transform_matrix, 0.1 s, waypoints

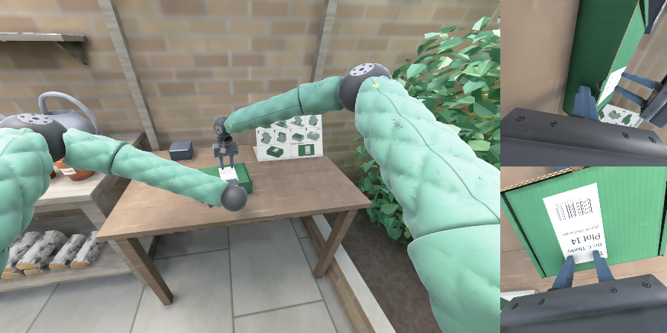R 870 -7 893, 1 0 -100, -11 99 0, 35. L 730 -22 858, 81 0 -58, 58 7 81, 0. Base. Head -9 34. Camera 152 -13 1386, 81 -12 -57, -15 -99 0
right matrix: -0.994 -0.113 0.008 0.870 -0.113 0.994 0.001 -0.007 -0.008 0.000 -1.000 0.893; gripper: 0.035
left matrix: -0.045 0.581 0.813 0.730 0.998 0.070 0.005 -0.022 -0.054 0.811 -0.582 0.858; gripper: 0.000
base: 0.000 0.000 0.000
head: -0.149 0.599

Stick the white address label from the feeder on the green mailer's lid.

right matrix: -0.994 -0.105 -0.001 0.848 -0.105 0.994 -0.006 -0.009 0.002 -0.006 -1.000 0.887
left matrix: -0.039 0.582 0.812 0.732 0.998 0.066 0.000 -0.021 -0.054 0.810 -0.583 0.856
head: -0.148 0.600
